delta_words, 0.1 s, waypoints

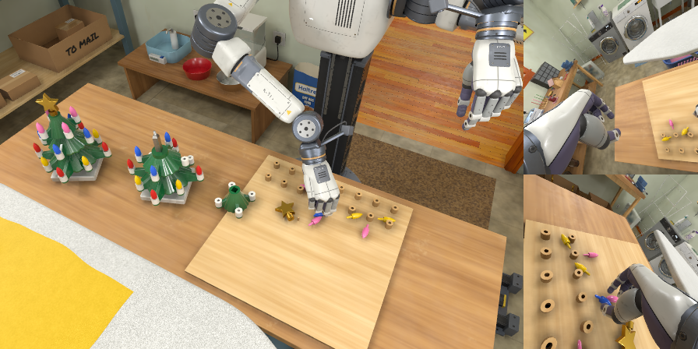R 160 800 604, 0 100 1, 34 1 -94, 11, tips 15 28 124, 15 66 126, 6 43 74, -10 40 66, -21 39 59. L 377 460 556, 0 100 0, 8 0 100, 11, tips 15 -29 124, 15 -66 125, 6 -44 74, -10 -40 66, -21 -39 60. Base. Camera 843, 0 74 67, 100 0 0

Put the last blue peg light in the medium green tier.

R left 1 down 2 near 1 tipnear 1 tipright 1 close 1t500500500i500500500m500500500l501500501 L left 1 away 1 open 1t500500500i499499500m500500499r500500498l499500499 B500500500
